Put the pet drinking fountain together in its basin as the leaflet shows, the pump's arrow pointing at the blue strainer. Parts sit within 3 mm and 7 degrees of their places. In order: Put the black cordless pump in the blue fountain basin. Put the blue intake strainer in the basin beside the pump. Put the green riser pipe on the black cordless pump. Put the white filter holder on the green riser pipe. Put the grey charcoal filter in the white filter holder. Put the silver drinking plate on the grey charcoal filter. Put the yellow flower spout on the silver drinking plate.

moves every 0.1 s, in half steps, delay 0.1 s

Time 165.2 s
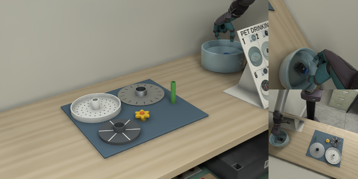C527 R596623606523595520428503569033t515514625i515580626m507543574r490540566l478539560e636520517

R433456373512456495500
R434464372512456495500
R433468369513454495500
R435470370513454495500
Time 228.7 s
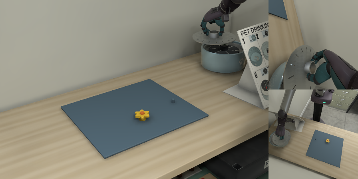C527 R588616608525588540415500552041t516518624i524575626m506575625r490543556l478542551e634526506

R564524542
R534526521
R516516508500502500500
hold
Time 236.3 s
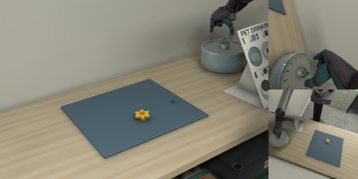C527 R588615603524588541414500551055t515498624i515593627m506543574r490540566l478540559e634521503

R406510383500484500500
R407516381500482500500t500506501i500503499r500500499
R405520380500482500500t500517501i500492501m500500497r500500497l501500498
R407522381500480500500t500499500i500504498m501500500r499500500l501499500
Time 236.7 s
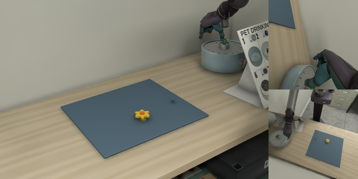C527 R575617588521588543410500544051t515502625i515592627m506543574r490540566l478540559e627515499

R406522383500480500500m500500501r500500501
R406522383500480500500i499511497
R406522383500480500500
R406522383500478500500i500505498
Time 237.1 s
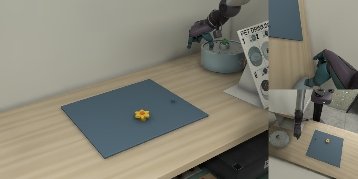C527 R558621568516588545406500533053t515500625i515592627m506543575r490540566l479539559e614509492

R406522383503478499500i500505498
R408522383503478499500t500509501i500501500m500500499r500500499
R408522383503478499500t500521500i500488501m500500497r500500497l500501498
R408522383500480500500t501531498i501476501l501500497
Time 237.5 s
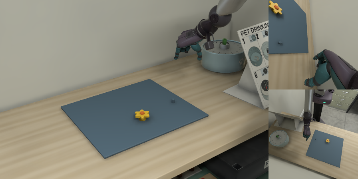C527 R543625550511587548402500522044t515507625i515591628m506543574r490540565l479539559e602507486

R408524383500480500500t500492499i500510497m500500499r500500499l500500499
R406524383500480500500i500514497m500500502r500500502l500500502
R406524383500480500500t499480500i499513497l500500502
R408524383500482500500t500491499i500503498
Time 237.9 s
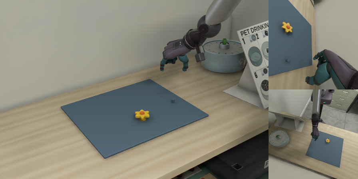C527 R527629533506587548401500511051t515502625i515594626m506543574r490540565l479539559e589507478

R408522383502482501500l500500501
R410524384502484501500i500502500
R410528384502486501500t500499500
R410534389500488500500
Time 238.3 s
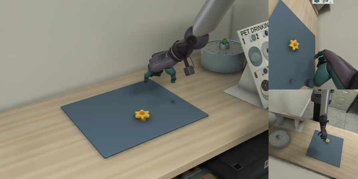C527 R512633515501587549400500502055t515499624i515595625m506543574r490540566l479539560e576510467

R414540393
R431546413
R452550439502498501500
R475542465
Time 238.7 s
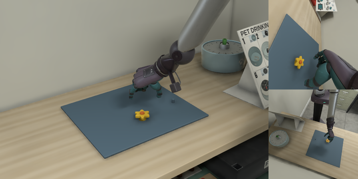C527 R500640501500587549400500499055t515499624i515595625m506543574r490540566l479539560e565516456

R490528484
hold
hold
hold
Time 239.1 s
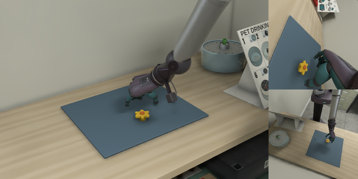C527 R499643499499587550400500499055t515499624i515595625m506543574r490540566l479539560e562519455

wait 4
R504498502
hold
hold
hold
R503512499t500503500i500498500
R503528499498498499500t500506500i500495500
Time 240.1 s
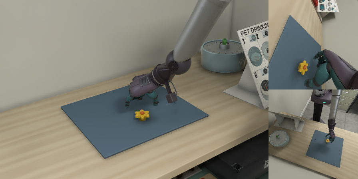C527 R499643499499587550400500499055t515499624i515595625m506543574r490540566l479539560e562519455

R503542499
R502546501t500506500i500495500
R502540501t500505500i500495500
R503534499t500505500i500495500
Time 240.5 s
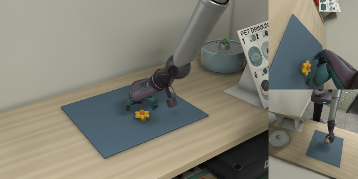C527 R499650499499587549400501498045t515506624i515589625m506543574r490540566l479539560e559524457

R503522499t500505500i500495500
Rt500505500i500495500
Rt500504500i500495500
Rt500503500i500495500
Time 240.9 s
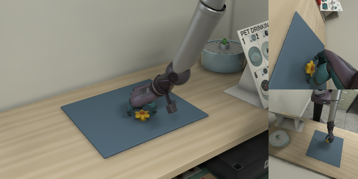C527 R498653499499587549400500498036t515512624i515582625m506543574r490540566l479539560e558526458

Rt500503500i500495500
Rt500503500i500495500
Rt500504500i500495500
Rt500499500i500499500
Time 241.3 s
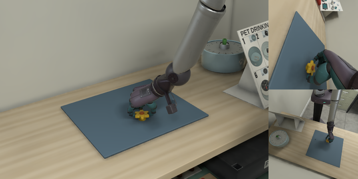C527 R499653499499587549400500498031t515514624i515577626m506543574r490540566l479539560e558526458

Rt501507499i501493499m500500499r500500499l500500499
Rt501515498i501485497m500500497r500500497l501500497
Rt502521497i502480496
Rt501520497m500500497r500500497
Rt501521496i502479496m500500497r500500497l501500497
Rm500500497
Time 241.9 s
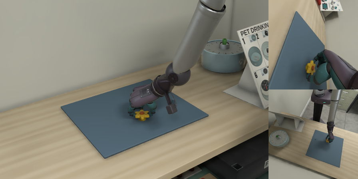C527 R499653499499587549400500498028t515516624i515575625m506543571r491540563l479539557e558526458

R504494502m500500497r500500497
R506476505m500500497r500500497l500500498
R514456513
R532438536501502503500m500500497r499501498l500501498
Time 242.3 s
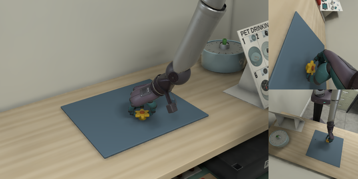C527 R499652500499587549400501498028t515516624i514575625m506544567r491540559l479539554e559526458

R553432560501506503500
R574436585499510502500
R587444600500516500500m500501498r500501499l500501499
R593452610500522500500
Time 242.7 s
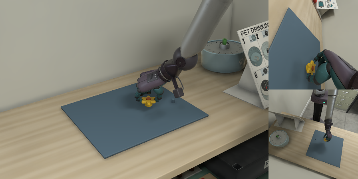C527 R507642509500587549400499501028t515516624i514575625m506544564r490540558l479540552e566518462

R596458612500526500500
R597462615500528500500m500501499r500501499l500501499
R597464615500530500500
R599466616500532500500
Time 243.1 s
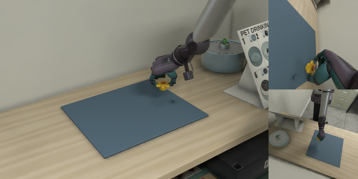C527 R523635528508587549401499516029t515516624i514575625m506545563r490542556l478542551e578512472

R597466616500534500500t500521496i503479495r499502499
R598466617500536500500
R598466617500536500500
R598466617500536500500
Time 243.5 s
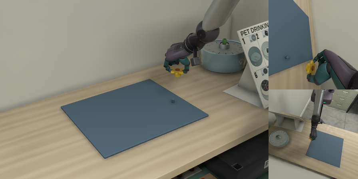C527 R538631546516587546406500534029t514516624i515575625m506545562r490543556l478542551e584510476

R597466616501536498500
R598466617501538498500
R597466616500538500500
R597466616502536501500
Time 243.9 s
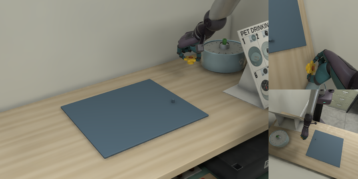C527 R553626564525587542414500552029t514516624i515575625m506545562r490543556l478542551e589510480

R598466617502536501500
R597466616502534501500
R598466617500532500500
R598466617500532500500
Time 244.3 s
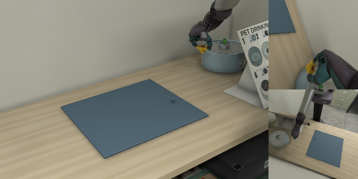C527 R569621582532587537425500567029t514516624i515575625m506545562r490543556l478542551e592512485

R598466617500530500500
R599470616501528498500
R599472616503524499500
R598480613503518499500e541554562
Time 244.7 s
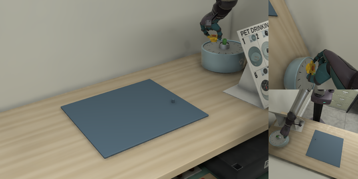C527 R584616600538587531437500577029t514516624i515575625m506545562r490543556l478542551e596518493

R592490608502512501500e551558563
R574508585t503521496
R551524559
R530524530
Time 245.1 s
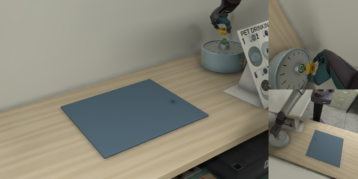C527 R597616614539587529441500581029t515516624i515575625m506545562r490543556l478542551e604526502

hold
R505506503
hold
hold
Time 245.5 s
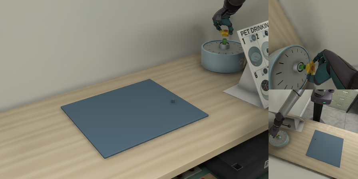C527 R598619616539587530441499581029t515516624i515575625m506545562r490543556l478542551e605528503

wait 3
R500498496
R498498495
hold
hold
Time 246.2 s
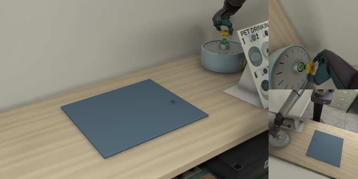C527 R598619616539587530441499581029t515516624i515575625m506545562r490543556l478542551e605528503

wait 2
R501500498
R499504497498500499500t501521496
R500508496
R498510495496498498500
R500512496
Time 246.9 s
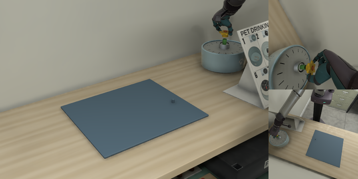C527 R598620615540587529441500581029t515516624i515575625m506545562r490543556l478542551e605529503

R499512497
R501510498
R501506498
R501504498
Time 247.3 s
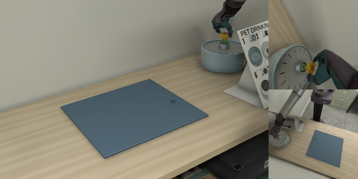C527 R598622615540587528440501580029t515516624i515575625m506545562r490543556l478542551e605530504

hold
R501504498
hold
R501506498
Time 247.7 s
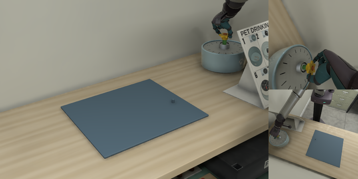C527 R598622615540587529440501580029t515516624i515575625m506545562r490543556l478542551e605530504

R501508498
R501512498
R501498498
hold
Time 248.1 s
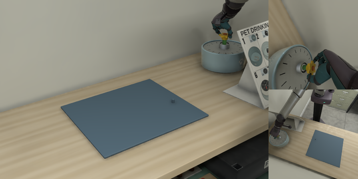C527 R597623615540587529440501580029t514516624i514575625m506545562r490543556l478542551e605531504

hold
hold
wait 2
R502496496
R500492496
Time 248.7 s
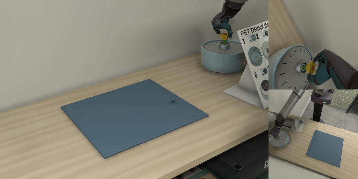C527 R597622615540587528440501580029t514516624i515575625m506545562r490543556l478542551e605531504

R502490496
R501490498503502499500
hold
R501494498503504499500
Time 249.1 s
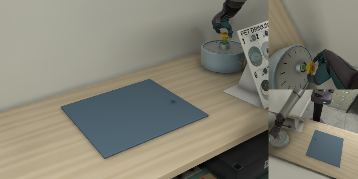C527 R598621615540587529440501580029t514516624i515575625m506545562r490543556l478542551e605530504

R501496498
hold
hold
hold
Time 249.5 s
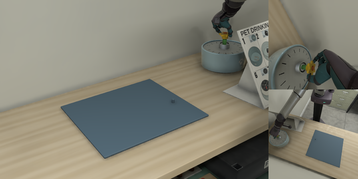C527 R598621615541587529442501581029t514516624i515575625m506545562r490543556l478542551e603530503

hold
R501500498
R501502498501498503500
hold
R501504498
hold
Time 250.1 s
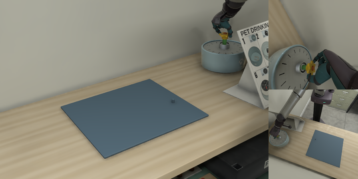C527 R598622615540587529441500581029t514516624i515575625m506545562r490543556l478542551e604530504

R501504498
hold
R500502500
R498502499
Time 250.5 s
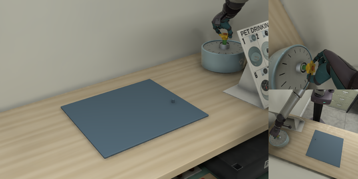C527 R598622615540587529441500581029t514516624i515575625m506545562r490543556l478542551e604530504

hold
R500500496
hold
R503498495
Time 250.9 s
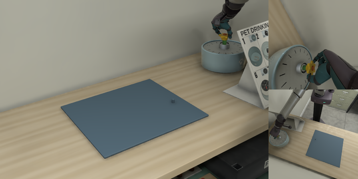C527 R597623615540587529441500581029t514516624i515575625m506545562r490543556l478542551e604531504

R504498495
hold
R504498500
hold
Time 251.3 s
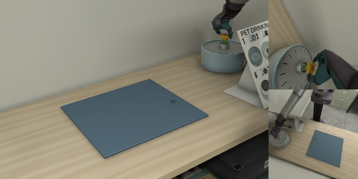C527 R598623615540587529441500581029t514516624i515575625m506545562r490543556l478542551e604530504

R501498503
hold
R497498501
R496498498
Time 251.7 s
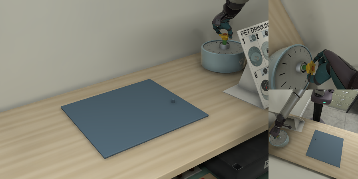C527 R598623616540587529441500581029t514516624i515575625m506545562r490543556l478542551e604531504

R498498495
hold
R502500496
R502502496
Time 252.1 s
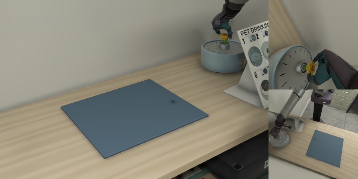C527 R598623615540587529441500581029t514516624i515575625m506545562r490543556l478542551e604531504

R501506498
R501508498
R501510498
R501510498
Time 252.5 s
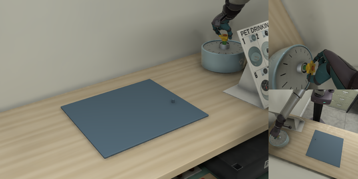C527 R598624615540587529441500581029t514516624i515575625m506545562r490543556l478542551e604531504

R502510496
R502510496
hold
R501504498
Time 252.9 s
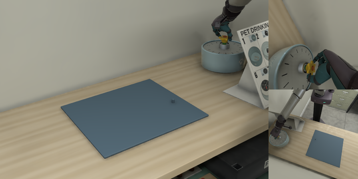C527 R598626615540587529441500581029t514516624i515575625m506545562r490543556l478542551e604532505

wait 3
Rt501511499i501490499
R502498496t501500500i500499500
Rt500498500i500502500
Rt500496500i500504500
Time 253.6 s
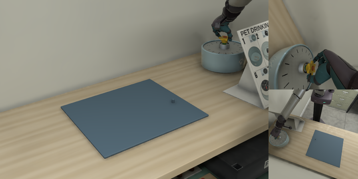C527 R598626615540587529441500581031t514514624i514576626m506545562r490543556l478542551e604532505

Rt500490500i500511500m500499503r500499502l500499501
R501496498t501483500i501518500m500499506r501496503l501497503
R501478498t501488500i501514500r500499505l500499504
R501456498m500500506r500499503l500499503
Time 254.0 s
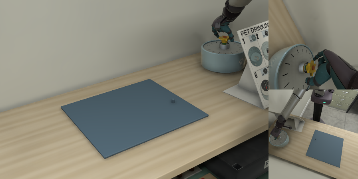C527 R598626615540587529441500581053t515500625i515593626m506544567r490540559l478540553e604532505

R499428497i500501500m500500506r500501505l500501504
R500408496t500501500m500499505r500499505l501499504
R499394497t500501500l501499504
R501392498r500500502
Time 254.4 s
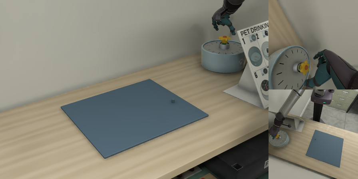C527 R598613615540587529441500581054t515500624i515594626m506543573r490540565l479539558e605525502

R501400498m500500501r500500501
R501416498r500500501
R501444498
R501468498
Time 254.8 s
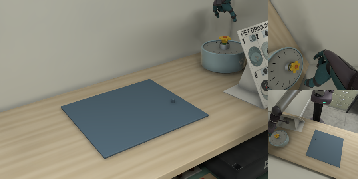C527 R598600615540587529441500581053t515500624i515594626m506543574r490540566l479539559e606519498

hold
hold
hold
hold
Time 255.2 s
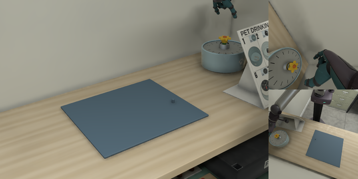C527 R598599615540587529441500581053t515500624i515594626m506543574r490540566l479539559e606519498

hold
hold
hold
hold
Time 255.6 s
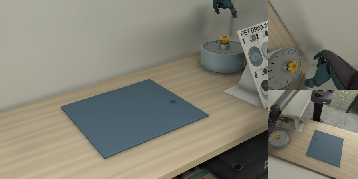C527 R598598615540587529441500581053t515500624i515594626m506543574r490540566l479539559e606519498

hold
hold
hold
hold
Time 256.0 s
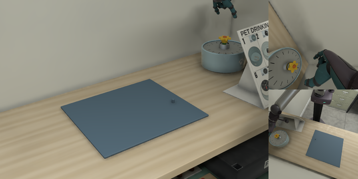C527 R598598615540587529441500581053t515500624i515594626m506543574r490540566l479539559e606519498

done
